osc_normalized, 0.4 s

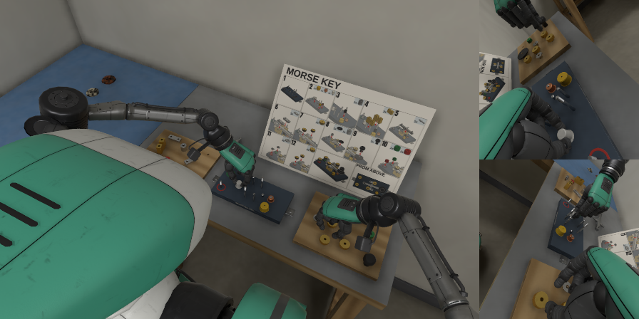R 431 -240 77, 0 0 -100, 23 97 0, 10, tips 16 29 124, 15 65 125, 6 43 74, -10 40 66, -21 39 59. L 491 41 36, 0 0 -100, 0 100 0, 2, tips 15 -35 124, 16 -59 125, 7 -45 63, -10 -43 56, -22 -42 50. Base. Camera -45 -220 849, 58 28 -77, 44 -90 1

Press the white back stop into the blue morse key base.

[0.000, 0.000, 0.000, 0.000, 0.000, 0.000, 0.78, 0.000, 0.000, 0.000, 0.000, 0.000, 0.000, 0.000, 0.000, 0.000, 0.000, 0.000, 0.000, 0.000, 0.000, 0.000, -0.002, 0.000, -0.029, 0.000, 0.000, 0.000, 1.00, 0.000, 0.000, 0.000, 0.000, 0.000, 0.000, 0.000, 0.000, 0.000, 0.000, 0.000, 0.000, 0.000, 0.000, 0.000, 0.000, 0.000, 0.000]
